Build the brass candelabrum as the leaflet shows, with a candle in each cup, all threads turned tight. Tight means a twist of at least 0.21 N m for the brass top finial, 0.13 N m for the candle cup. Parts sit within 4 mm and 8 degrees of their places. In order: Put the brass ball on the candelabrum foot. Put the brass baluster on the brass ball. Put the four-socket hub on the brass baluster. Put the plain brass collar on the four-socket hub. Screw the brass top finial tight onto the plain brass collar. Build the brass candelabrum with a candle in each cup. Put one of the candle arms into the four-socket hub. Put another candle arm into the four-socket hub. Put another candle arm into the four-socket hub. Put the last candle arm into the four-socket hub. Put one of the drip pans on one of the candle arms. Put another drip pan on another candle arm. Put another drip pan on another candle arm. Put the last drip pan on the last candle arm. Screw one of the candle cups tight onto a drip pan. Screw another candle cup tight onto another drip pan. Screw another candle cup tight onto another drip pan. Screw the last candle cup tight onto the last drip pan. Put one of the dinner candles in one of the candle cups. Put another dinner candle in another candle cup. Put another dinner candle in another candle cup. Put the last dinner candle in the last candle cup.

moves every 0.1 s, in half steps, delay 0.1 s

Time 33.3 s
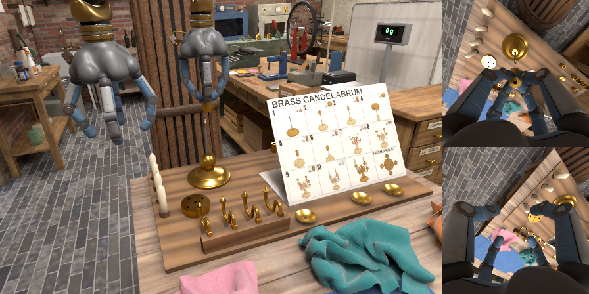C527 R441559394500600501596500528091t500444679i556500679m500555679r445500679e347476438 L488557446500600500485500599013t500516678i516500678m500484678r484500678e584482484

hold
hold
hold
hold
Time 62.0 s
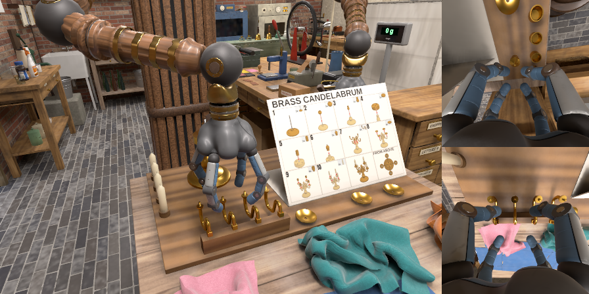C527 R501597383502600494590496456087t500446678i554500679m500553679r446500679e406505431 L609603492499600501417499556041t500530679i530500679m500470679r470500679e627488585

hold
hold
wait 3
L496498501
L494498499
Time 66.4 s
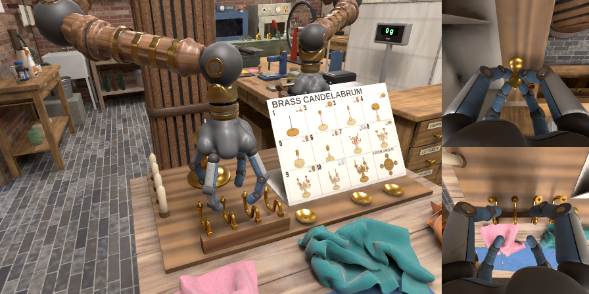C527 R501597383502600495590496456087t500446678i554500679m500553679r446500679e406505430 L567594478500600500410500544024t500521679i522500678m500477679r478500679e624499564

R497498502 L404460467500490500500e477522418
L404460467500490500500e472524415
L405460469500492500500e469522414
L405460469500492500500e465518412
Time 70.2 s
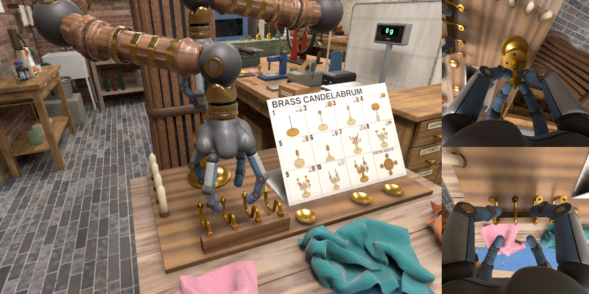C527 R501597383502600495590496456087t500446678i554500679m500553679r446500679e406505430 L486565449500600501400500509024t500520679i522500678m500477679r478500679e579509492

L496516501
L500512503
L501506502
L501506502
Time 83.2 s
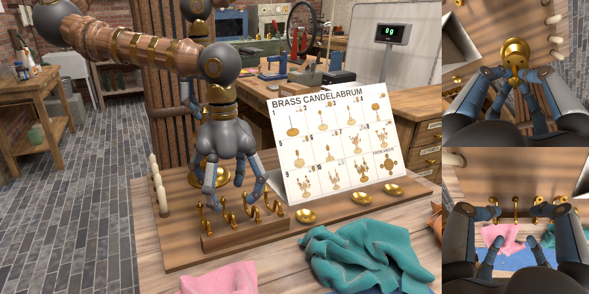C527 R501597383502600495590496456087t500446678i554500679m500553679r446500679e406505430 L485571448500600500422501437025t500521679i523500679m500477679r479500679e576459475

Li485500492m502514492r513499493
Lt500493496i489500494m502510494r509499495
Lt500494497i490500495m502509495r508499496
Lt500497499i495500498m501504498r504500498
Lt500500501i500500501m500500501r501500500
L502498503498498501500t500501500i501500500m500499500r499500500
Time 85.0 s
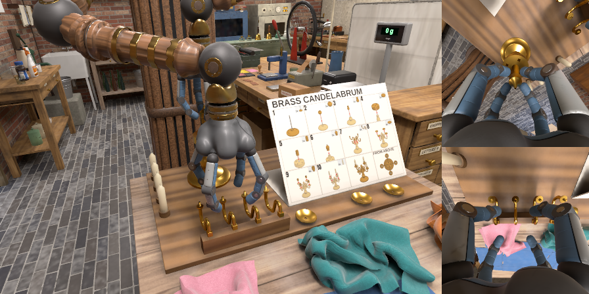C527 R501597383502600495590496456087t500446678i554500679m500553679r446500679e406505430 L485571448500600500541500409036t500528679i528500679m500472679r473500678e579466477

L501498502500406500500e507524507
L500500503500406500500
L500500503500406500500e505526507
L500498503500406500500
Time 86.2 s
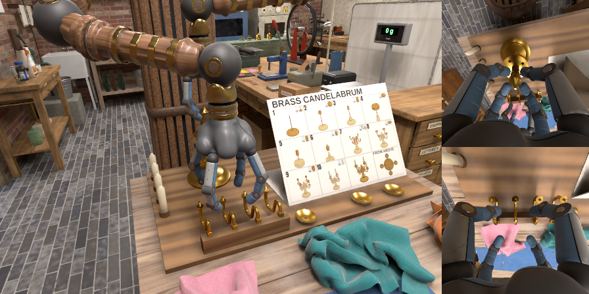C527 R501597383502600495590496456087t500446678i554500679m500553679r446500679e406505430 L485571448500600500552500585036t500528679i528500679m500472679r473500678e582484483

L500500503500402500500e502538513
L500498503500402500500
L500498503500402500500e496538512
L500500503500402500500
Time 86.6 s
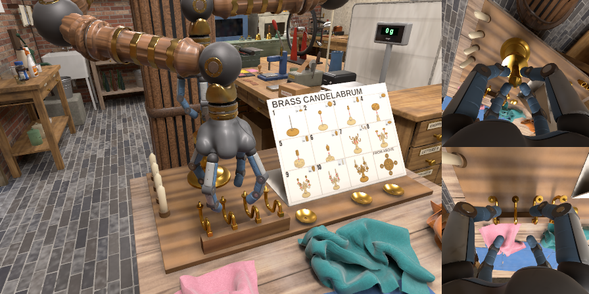C527 R501597383502600495590496456087t500446678i554500679m500553679r446500679e406505430 L485571448500600500479500598036t500528679i528500679m500472679r473500678e582492485

L500500503499402498500e496542515
L500500503499402498500
L500498503499402498500e491542516
L500500503500402500500
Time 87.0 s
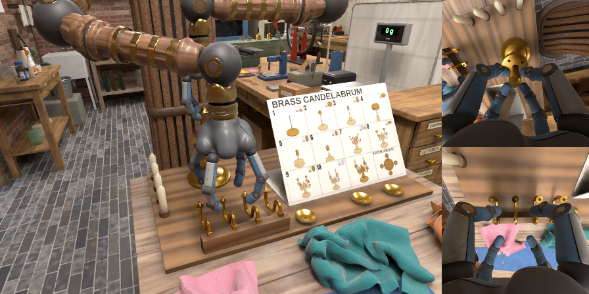C527 R501597383502600495590496456087t500446678i554500679m500553679r446500679e406505430 L485571448500600500418500557036t500528679i528500679m500472679r473500678e581502489

L500500503500418500500e490536514
L500500503499456498500
hold
hold
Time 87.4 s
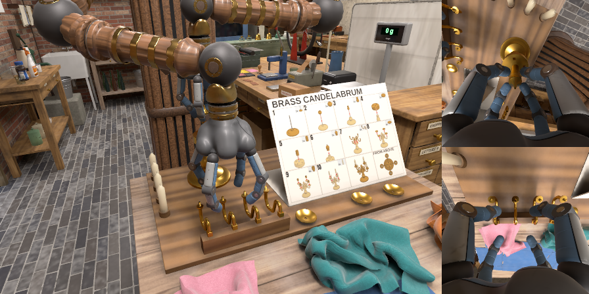C527 R501597383502600495590496456087t500446678i554500679m500553679r446500679e406505430 L485571448500600500401500513036t500528679i528500679m500472679r473500678e579509491

L500498503498500501500
hold
L500498503500500500500
Lt500495500i496500500m500504500r503500500
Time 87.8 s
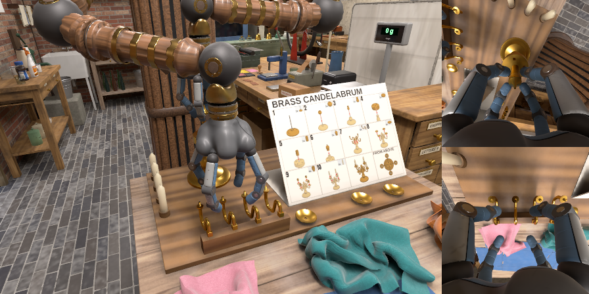C527 R501597383502600495590496456087t500446678i554500679m500553679r446500679e406505430 L485571448500600500401500513036t500528679i528500679m500472679r473500678e579509492

Li495500500m500505500r504500500
Lt500495500
Lt500495500i495500500m500505500r504500500
Lt500495500i495500500m501500500r504500501
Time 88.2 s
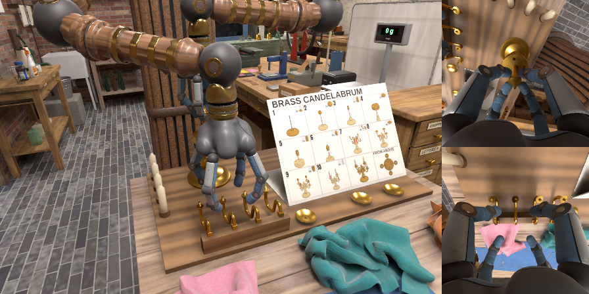C527 R501597383502600495590496456087t500446678i554500679m500553679r446500679e406505430 L485571448500600500401500513028t500523679i524500679m500476679r476500678e579509492

Lt500500499i500500499r504500501
Lt500497498i496500498m500505498r502500499
Lt500493496i491500495m500512495r507500495
L501500502t500491496i487500494m500514494r510500494
hold
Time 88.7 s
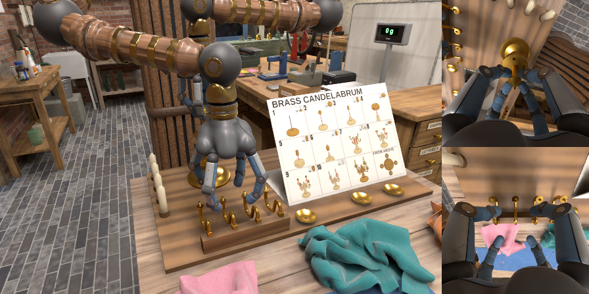C527 R501597383502600495590496456087t500446678i554500679m500553679r446500679e406505430 L485571448500600500401500513025t500522679i523500679m500477679r478500679e579509492

L501498504500516500500i489500495
L501498504500556500500e506472488
L501498502500588500500t500491496i488500495r510499495
L501498502500598500500t500490496i487500494m501514494r511499494e511450480
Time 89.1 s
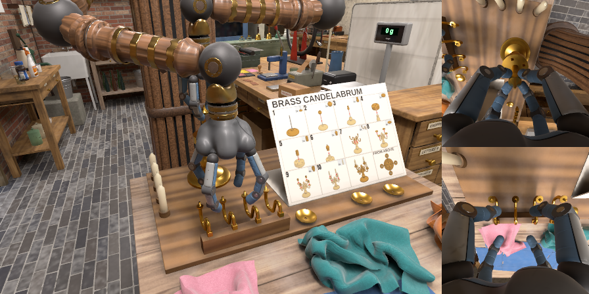C527 R501597383502600495590496456087t500446678i554500679m500553679r446500679e406505430 L485571448500600500408500540025t500521679i523500679m499477679r478501679e580507491

L502498503500598500500t500489495i485500493m501516492r514499493
L501498502500596500500r514499492e506456484
L501498502500596500500i485501492
L501498502500598500500e505460487
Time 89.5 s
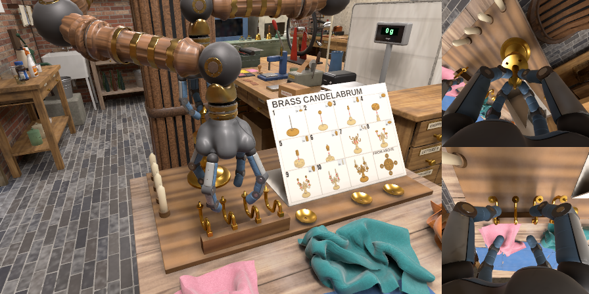C527 R501597383502600495590496456087t500446678i554500679m500553679r446500679e406505430 L485571448500600500460501591024t500521679i522500679m499477679r478500678e581496487

L501498502500598500500
L501498502500596500500e501460487
L501498502500596500500
L500498500500596500500e496466488
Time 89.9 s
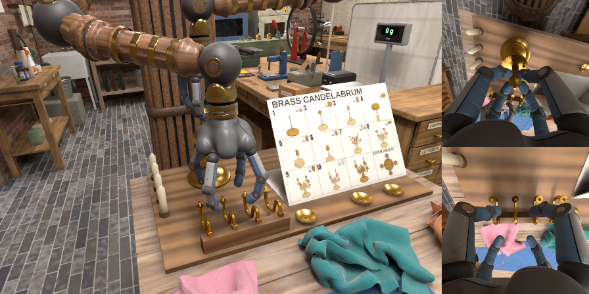C527 R501597383502600495590496456087t500446678i554500679m500553679r446500679e406505430 L485571448500600499532501595024t500521679i522500679m499477679r478500678e582488484

L498498501500596500500
L498498501500596500500e494466487
L500498503500598500500
L500498503500598500500e496470491
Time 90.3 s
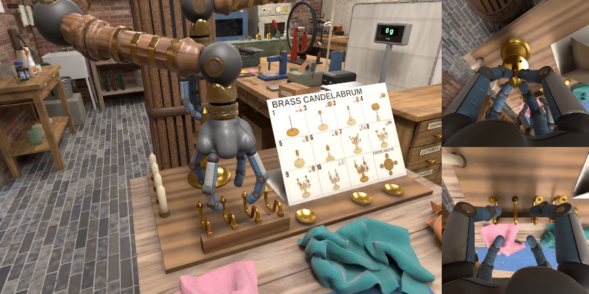C527 R501597383502600495590496456087t500446678i554500679m500553679r446500679e406505430 L485571448500600500587500549024t500521679i522500679m499477679r478501678e582480482

L498498501500596500500
L500498503500596500500e493470490
L500498503500596500500
L500498503500596500500
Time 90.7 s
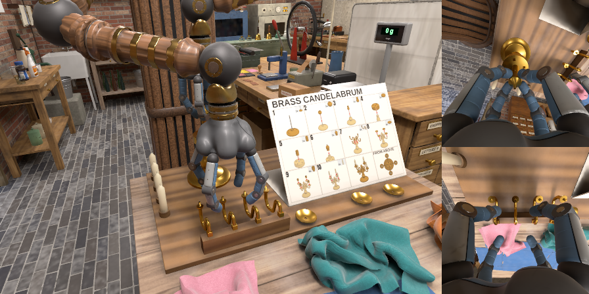C527 R501597383502600495590496456087t500446678i554500679m500553679r446500679e406505430 L485571448500600500597500477024t500521679i522500679m499477679r478500678e581473479

L500498503500598500500m503516491r514498492e495476493
L500498503498598501500
L498498504498596501500e493474493
L498498504500596500500
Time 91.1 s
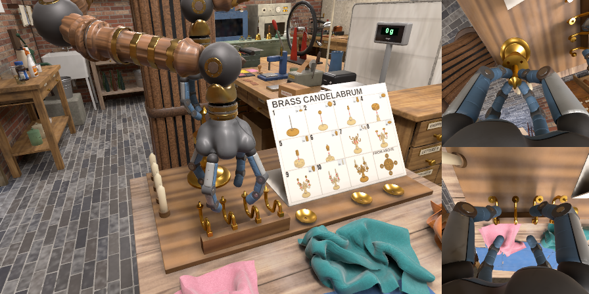C527 R501597383502600495590496456087t500446678i554500679m500553679r446500679e406505430 L485571448500600500556500417024t500521679i522500679m500477679r478500678e579468478

L500498503500596500500
L500498503500596500500e498482497
L501498504500598500500
L501498504500598500500e495482496
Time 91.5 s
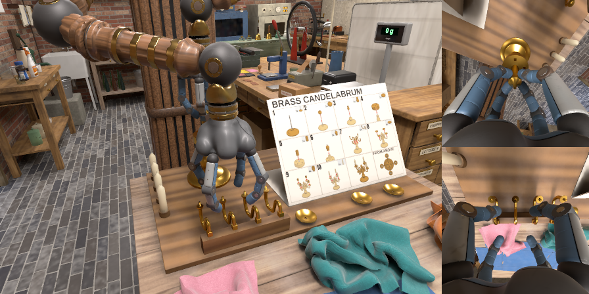C527 R501597383502600495590496456087t500446678i554500679m500553679r446500679e406505430 L485571448500600500486500401024t500521679i522500679m500477679r478500678e577463476

L501498504500596500500
L501498504500596500500e495484496
L501498504500574500500
L502498503500536500500
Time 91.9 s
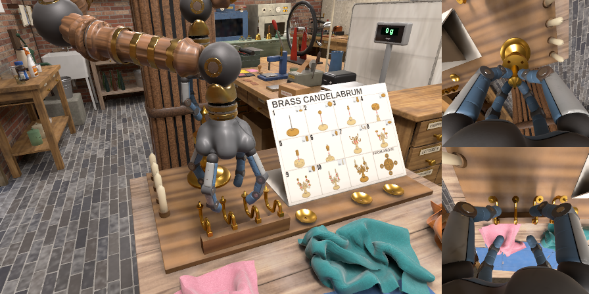C527 R501597383502600495590496456087t500446678i554500679m500553679r446500679e406505430 L485571448500600500424500435024t500521679i522500679m500477679r478500678e576459475

hold
hold
Lt500492496i489501495m501512495r510498495
L501498502500496500500t500497498i496500498m500504498r504499498
Lt500501500i501500500m500499500r499500500
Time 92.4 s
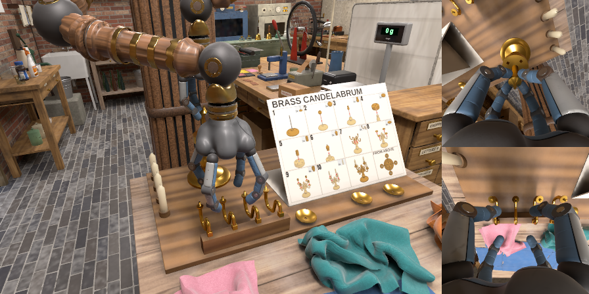C527 R501597383502600495590496456087t500446678i554500679m500553679r446500679e406505430 L485571448500600500418500442024t500521679i522500679m500477679r478500678e576458475

L502498503500492500500t500501500i501500500m500499500r499500500
L502498503500484500500t500502500i502500500m500498500r498500500
L500498503500470500500t500502500i502500500m500498500r498500500e499506498
L500500503500442500500t500505499i505500499m500496499r495500499
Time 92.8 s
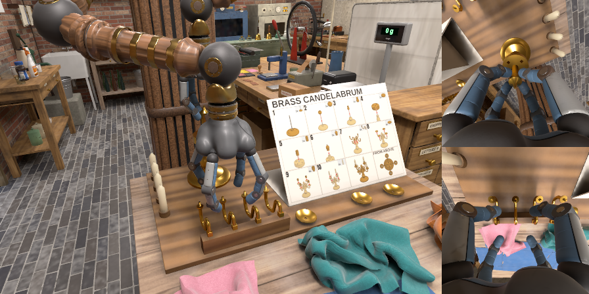C527 R501597383502600495590496456087t500446678i554500679m500553679r446500679e406505430 L485571448500600500423500437029t500524680i524501679m500476679r476500679e576458475

L500500503500418500500i504500500m500497500r496500500e504514502
L501498504500408500500i502500500m500498500r498500501
L500498503500406500500t500501500r499500501
L500500503500406500500e509524506
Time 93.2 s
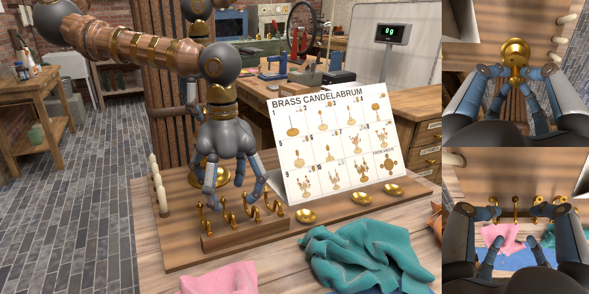C527 R501597383502600495590496456087t500446678i554500679m500553679r446500679e406505430 L485571448500600500468500405037t500528679i528501679m500472679r472500679e577461476

L501500502500406500500
L501498502500406500500t500499500e506522505
L500498503500406500500
L498498504500406500500e503526505
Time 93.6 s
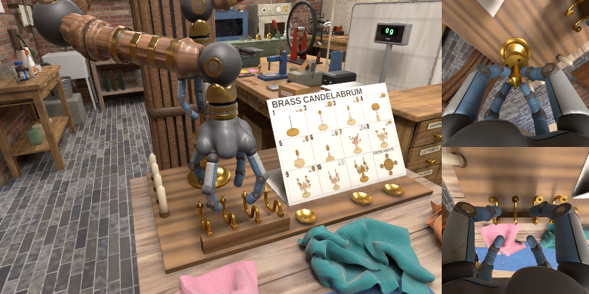C527 R501597383502600495590496456087t500446678i554500679m500553679r446500679e406505430 L485571448500600501538501408037t500528679i528501679m500472679r472500679e579466477

L500500503499406498500
L501500502499408498500e503524505
L500500503500408500500
L500498503500406500500e505524507
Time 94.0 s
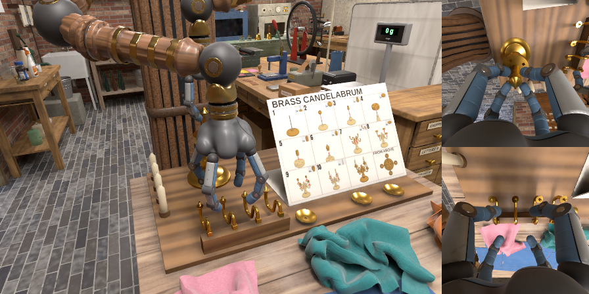C527 R501597383502600495590496456087t500446678i554500679m500553679r446500679e406505430 L485571448500600500590500456036t500527679i528501679m500472679r472500679e580471479

L501498504500406500500
L500498503500406500500
L500500503500406500500e504532509
L500500503500406500500
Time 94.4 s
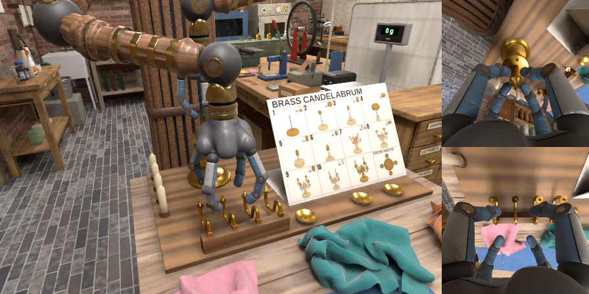C527 R501597383502600495590496456087t500446678i554500679m500553679r446500679e406505430 L485571448500600500597500526036t500527679i528501679m500472679r472500679e581477481

L500498503500406500500e501532509
L500500503499404498500
L500500503499404498500e502534510
L500498503498402501500
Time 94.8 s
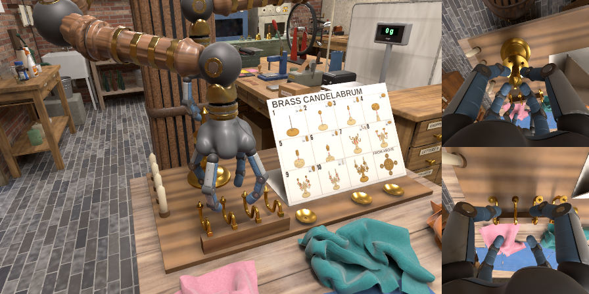C527 R501597383502600495590496456087t500446678i554500679m500553679r446500679e406505430 L485571448500600500555500584036t500527679i528501679m500472679r472500679e582484482

L500498503500402500500e502536513
L500500503500402500500
L501500502500402500500e496538512
L501500504500402500500
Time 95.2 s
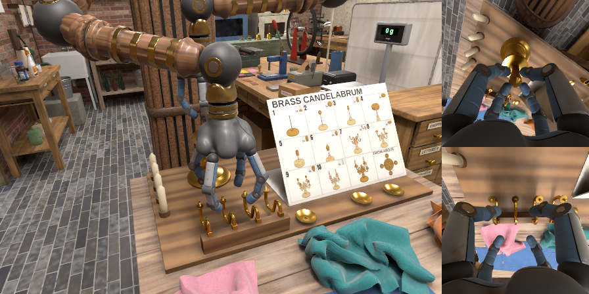C527 R501597383502600495590496456087t500446678i554500679m500553679r446500679e406505430 L485571448500600500483500599036t500527679i528501679m500472679r472500679e582492485

L500498503499402498500e495540513
L500500503499402498500
L500500503500402500500e491544516
L500500503500402500500
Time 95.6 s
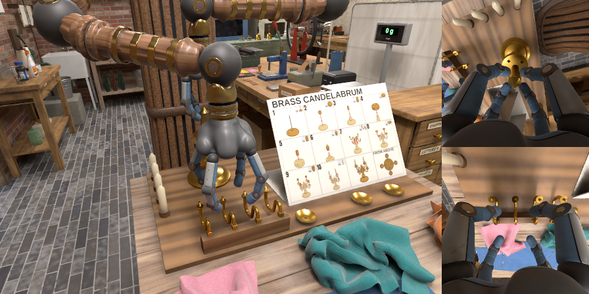C527 R501597383502600495590496456087t500446678i554500679m500553679r446500679e406505430 L485571448500600500420500561036t500527679i528501679m500472679r472500679e581502489

L500498503499428498500
L500498503499468498500
hold
hold
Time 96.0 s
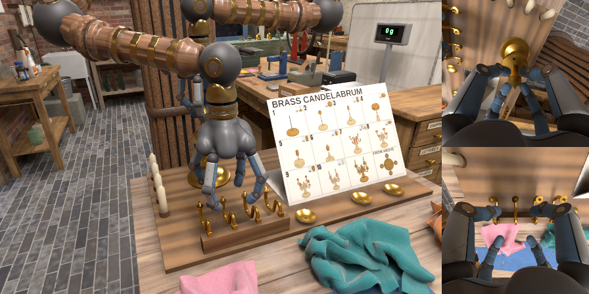C527 R501597383502600495590496456087t500446678i554500679m500553679r446500679e406505430 L485571448500600500401500513036t500527679i528501679m500472679r472500679e579509492

Lt500497500i496499500m500504500r504500500
Lt500495500i495499500m500505500r505500500
Lt500495500i495500500m500506500r506500500
Lt500495500i494500500m500506500r506500500
